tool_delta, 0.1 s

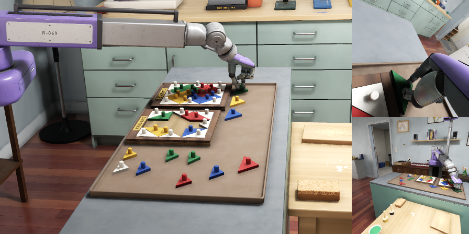R 181 659 1926, 0 100 0, 84 0 54, 0, tips 16 39 122, 16 62 122, 6 35 84, -8 30 75, -17 31 67. Base. Camera 688, -2 37 93, 100 6 0

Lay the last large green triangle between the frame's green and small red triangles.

R501500494500500500501t501508497i501494499m501498496r500499497l501499496 B500500500
